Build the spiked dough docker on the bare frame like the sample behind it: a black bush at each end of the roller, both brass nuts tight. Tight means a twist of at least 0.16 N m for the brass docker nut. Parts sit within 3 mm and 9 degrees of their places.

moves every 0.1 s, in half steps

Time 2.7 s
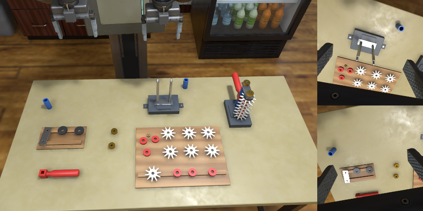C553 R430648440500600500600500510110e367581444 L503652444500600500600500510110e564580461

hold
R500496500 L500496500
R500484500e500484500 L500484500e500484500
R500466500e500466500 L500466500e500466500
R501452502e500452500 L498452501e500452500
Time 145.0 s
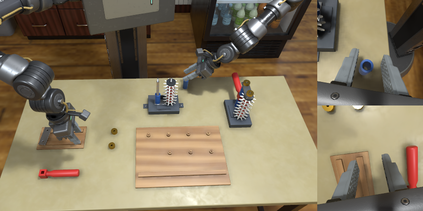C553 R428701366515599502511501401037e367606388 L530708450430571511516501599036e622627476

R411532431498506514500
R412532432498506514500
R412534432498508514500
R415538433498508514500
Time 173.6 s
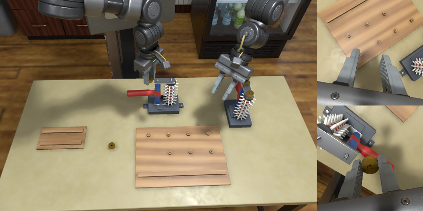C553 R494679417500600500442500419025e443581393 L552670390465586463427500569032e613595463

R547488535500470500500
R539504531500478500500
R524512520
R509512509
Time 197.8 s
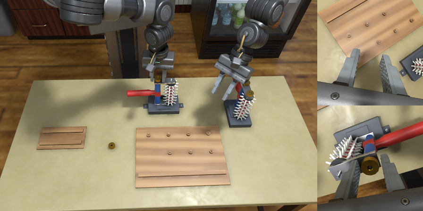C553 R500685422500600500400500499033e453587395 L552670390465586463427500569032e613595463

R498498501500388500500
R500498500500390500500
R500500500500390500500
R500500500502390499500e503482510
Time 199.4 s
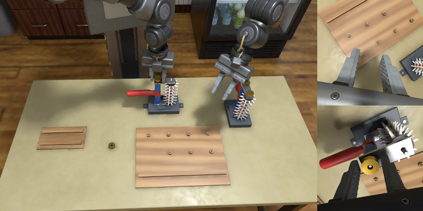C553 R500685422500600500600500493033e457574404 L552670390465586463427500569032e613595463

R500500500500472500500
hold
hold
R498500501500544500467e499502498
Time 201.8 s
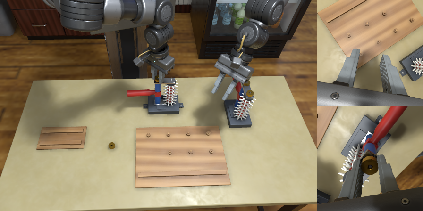C553 R500685422500600500430500572023e453590394 L552670390465586463427500569032e613595463

R497500500500614500500
R497500500500612500500
R497500500500612500500
R497500500500612500500e499512496
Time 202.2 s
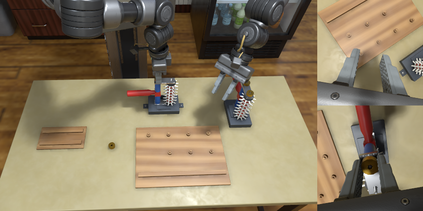C553 R500685422500600500502500600023e452593392 L552670390465586463427500569032e613595463

R497500500500604500500e501500502
R497500500500568500500
R497500500500528500500
hold
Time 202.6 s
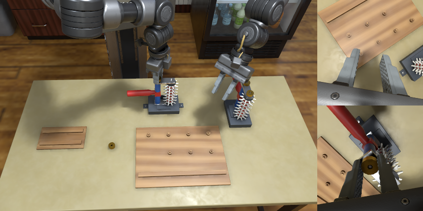C553 R500685422500600500541500591023e452594392 L552670390465586463427500569032e613595463

hold
R498500501500500500500
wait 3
R500500500500500500500
hold
hold
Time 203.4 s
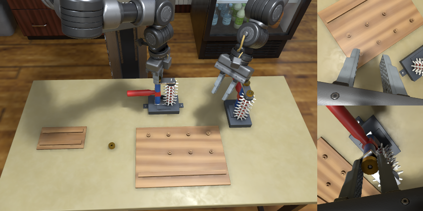C553 R500685422500600500542500591023e452594392 L551670390465586463427500569032e613595463

hold
R500500500500498500515
R498500501500492500510
R498500501500478500500
R498500501500444500500
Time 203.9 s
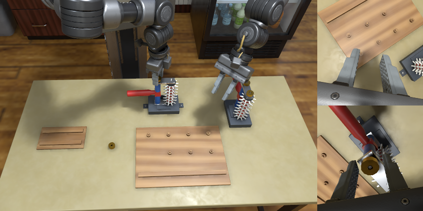C553 R500685422500600500536500593037e452593392 L551670390465586463427500569032e613595463

R500500500500410500500
R500500500500392500500
R499500498500388500500e501478509
R500500500500388500500
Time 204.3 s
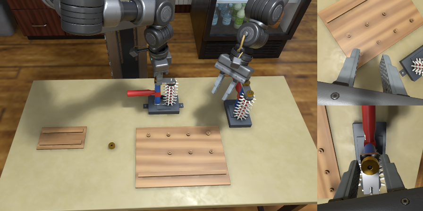C553 R500686422500600500468500595033e453591393 L551670390465586463427500569032e613595463

R500498500500388500500
R500498500500388500500
R500500500499388498500
R498500501499390498500e503480510
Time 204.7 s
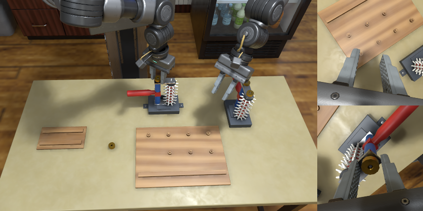C553 R500685422500600500411500545033e453588395 L552670390465586463427500569032e613595463

R497500500500388500500
R500498500500388500500
R500500500500388500500
R500500500500388500500e505482511
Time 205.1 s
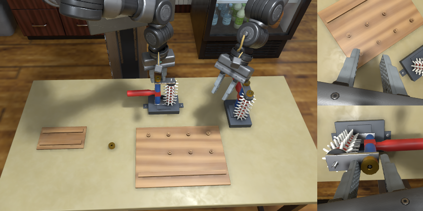C553 R500685422500600500405500468033e454584396 L551670390465586463427500569032e613595464

R500500500500388500500
R500498500500388500500
R500500500500388500500
R500500500500388500500e504480512
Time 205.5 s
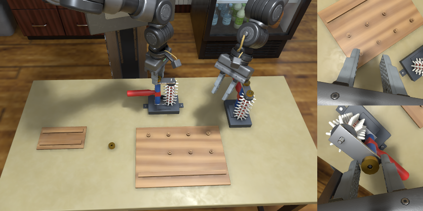C553 R500685422500600500456500410033e455581399 L552670390465586463427500569032e613595463

R500500500502388499500
R500498500502388499500
R500500500500388500500
R500500500500388500500e506480515
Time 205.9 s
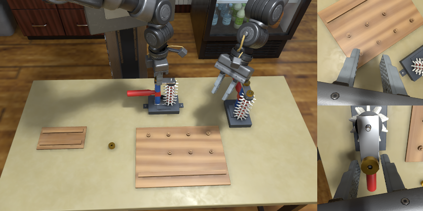C553 R500685422500600500532500405033e456578401 L551670390465586463427500569032e613595463

R498500501500388500500
R498498501500388500500
R498500501500388500500
R499500498500388500500e505486514
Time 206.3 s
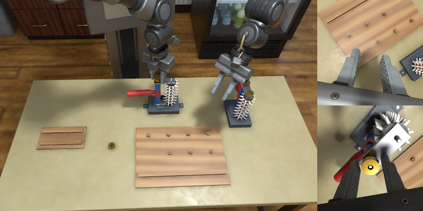C553 R500685423500600500590500456033e457575404 L552670390465586463427500569032e613595463

R500500500500396500500
R500500500500432500500
hold
hold
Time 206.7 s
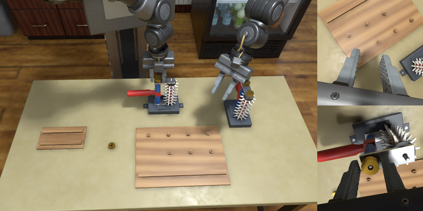C553 R500685422500600500600500504033e458573406 L552670390465586463427500569032e613595463

hold
R500498500502542499467e498502497
R500498500500584500500
R500500500500606500500
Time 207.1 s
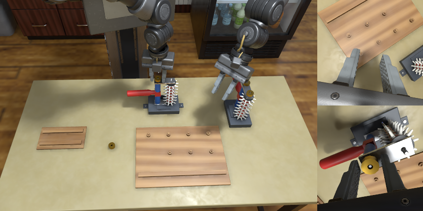C553 R500685422500600500597500477027e457573405 L551670390465586463427500569032e613595463

R500502500500608500500
R500502500500608500500
R500502500500608500500e495514489
R500502500500608500500
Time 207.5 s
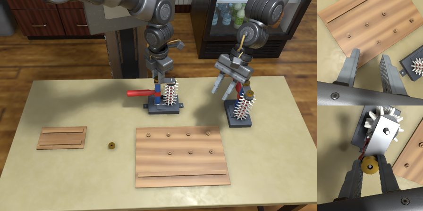C553 R500685422500600500555500417024e456577402 L551670390465586463427500569032e613595463

R500502500500608500500
R500502500500608500500
R500502500500608500500e497514490
R500502500500608500500
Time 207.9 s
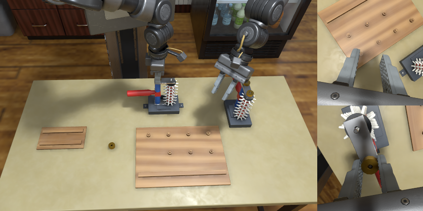C553 R500685422500600500484500401024e455580400 L551670390465586463427500569032e613595464

R500502500500608500500
R500502500500596500500
R500502500500584500500
R500502500500576500500e499508496
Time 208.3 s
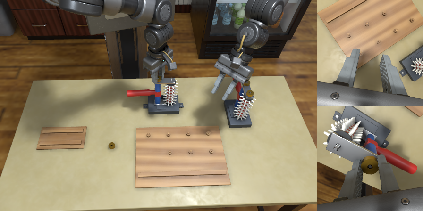C553 R500685422500600500425500434024e454583397 L551670390465586463427500569032e613595463

R500502500500576500500
R500502500500574500500
R500502500500574500500
R499502498500576500500
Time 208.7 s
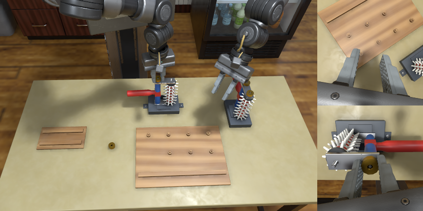C553 R500685422500600500402500480023e454585396 L551670390465586463427500569032e613595463

R500502500500576500500
R500502500500576500500e499508496
R500500500500476500500
hold
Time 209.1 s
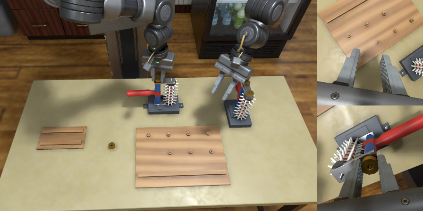C553 R500685422500600500401500511023e454586396 L551670390465586463427500569032e613595463

hold
hold
hold
R500500500500516500500
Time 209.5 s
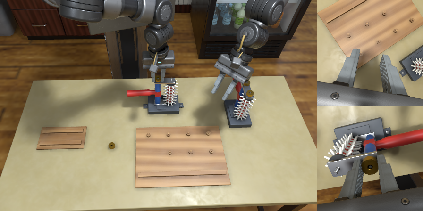C553 R500685422500600500400500496023e454585396 L551670390465586463427500569032e613595463

R500500500500530500500
R500500500500532500500
R500500500500526500500
hold
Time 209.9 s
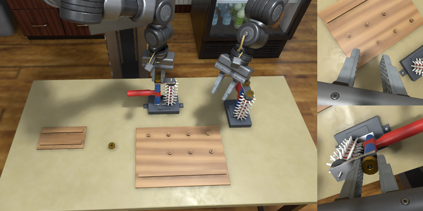C553 R500685422500600500401500515023e454586395 L551670390465586463427500569032e613595463

hold
hold
R500500500500504500514
R500500500500504500512
hold
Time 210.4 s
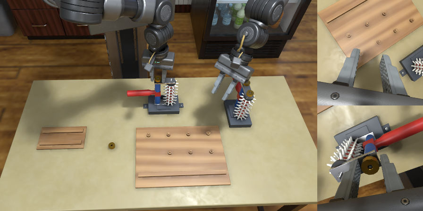C553 R500685422500600500401500516035e454586395 L551670390465586463427500569032e613595463

hold
R497486500500500500500
R496464498500498500500
R482450481500490500504
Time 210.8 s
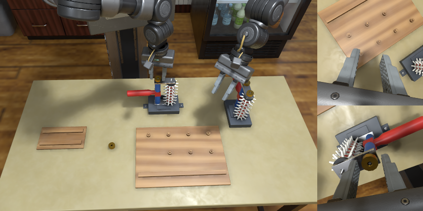C553 R500681422500600500401500515035e452584396 L552670390465586463427500569032e613595463

R459452453500480500500
R437474429500474500500
R426502418500470500500
R426526413500470500500e416512464
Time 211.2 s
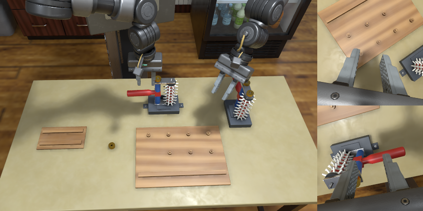C553 R487677408500600500400500496039e437580391 L551670390465586463427500569032e613595464

R428536416500470500500e421520468
R430542420500470500500e429526472
R430548422500470500500
R433554423500470500500
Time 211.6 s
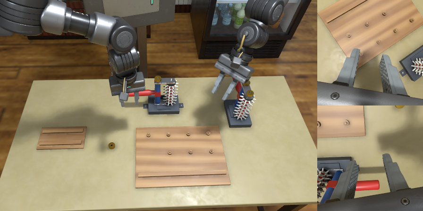C553 R473686392501600501403501476039e422585385 L552670390465586463427500569032e613595464

R435560426498470501500
R440568430498470501500
R445576436500470500500
R453586445499470498500
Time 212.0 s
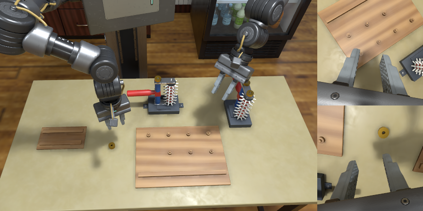C553 R461701378500600501410500456039e411595380 L552670390465586463427500569032e613595464

R462596454497470500500e473578483
R472592468497474500500e485578486
R487578485500482500500
R497552495500490500500
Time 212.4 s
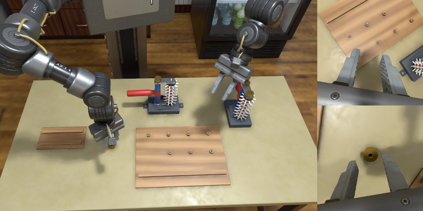C553 R456718372500600501418501442039e408609378 L551670390465586463427500569032e613595463

R500524500
hold
hold
hold
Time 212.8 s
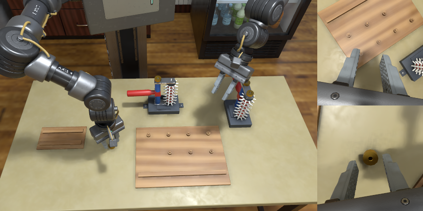C553 R456720372500600500419500441039e409612378 L551670390465586463427500569032e613595463

R500514500e494520499
R500528503499502498500e492538499
R498534504e492540499
R497524500e497524500
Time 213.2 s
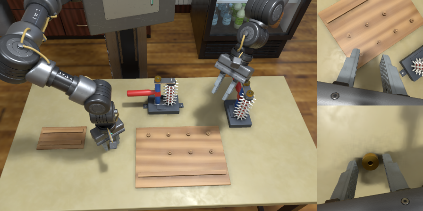C553 R456725373501600500418500442039e407617377 L551670390465586463427500569032e612595464

R500516500e502514499
R502504499e500504500
R501504502
hold
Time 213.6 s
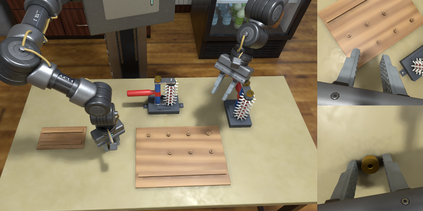C553 R456726372501600500418500442039e407619377 L552670390465586463427500569032e613595464

hold
R498500501500500500461
hold
R500500500
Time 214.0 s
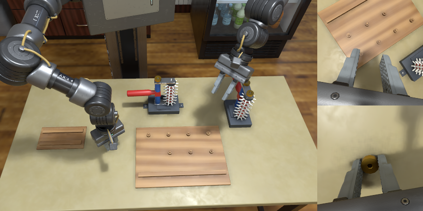C553 R456726373501600500418500442024e407619377 L551670390465586463427500569032e612595464

hold
hold
hold
R501474502
R506446505
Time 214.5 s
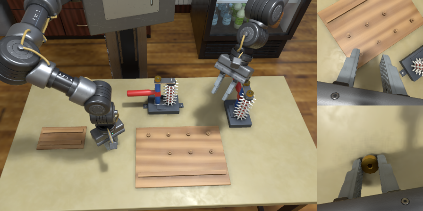C553 R456723372501600500418501442024e407618377 L551670390465586463427500569032e612595464

R525424521500496500500
R546420543501490502500
R564418558501488502500
R571424562501486502500
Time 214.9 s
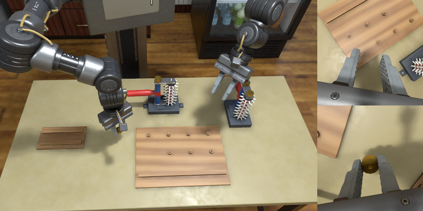C553 R466707381501600500422500437024e412608378 L551670390465586463427500569032e612595464

R574430565500486500500e569446514
R572432566500488500500
R572432566500488500500
R574434570500488500500
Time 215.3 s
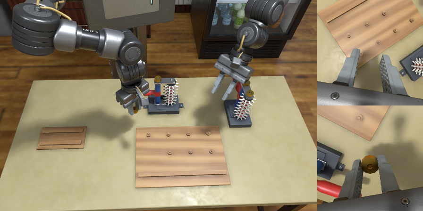C553 R481693394500600499428500430024e426597381 L551670390465586463427500569032e613595463

R576436569500486500500
R576438569501486502500
R579440569501488502500
R580444571502488499500e577458549
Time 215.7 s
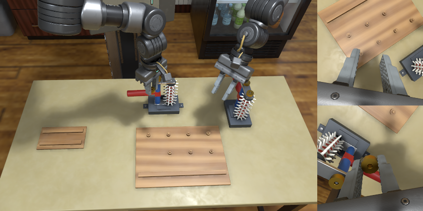C553 R497681408500600500435500424024e442588389 L551670390465586463427500569032e613595463

R581450572502488499500
R578462572500488500500
R565494559500490500500
R547524542500492500500
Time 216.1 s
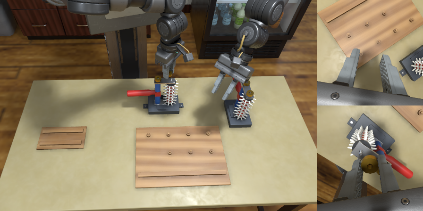C553 R511676421499600500441499419024e457583399 L552670390465586463427500569032e613595463

R524530520
R508520504
R499508498
hold
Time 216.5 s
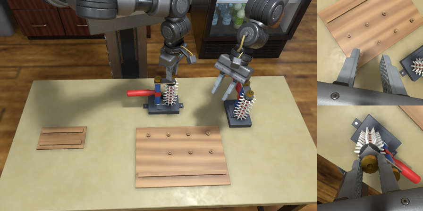C553 R513680423500600500442500419024e461587400 L551670390465586463427500569032e613595463

hold
hold
hold
R498502501
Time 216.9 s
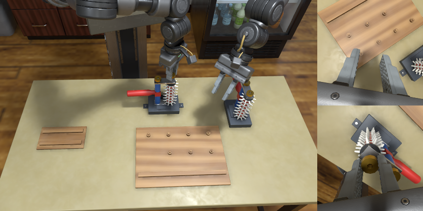C553 R513680423500600500442500419024e461587400 L552670390465586463427500569032e613595463

R500504503
R500506503
R501508502
R500508500
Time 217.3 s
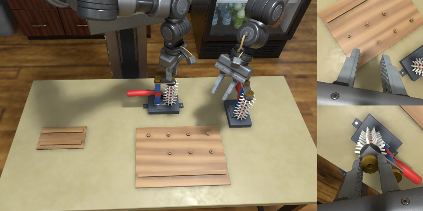C553 R513682423500600500442500419024e462588400 L552670390465586463427500569032e613595463

R500508500
R498506501
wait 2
R500500500
hold
R500502500
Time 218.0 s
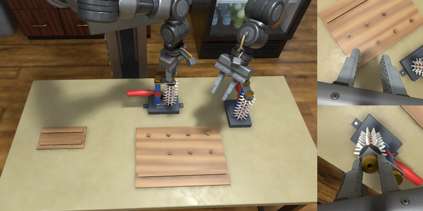C553 R513683423500600500442500419024e462589400 L551670390465586463427500569032e613595463

R500506500
R500508500500522500500
R500506500500564500500
R500502500499596498500
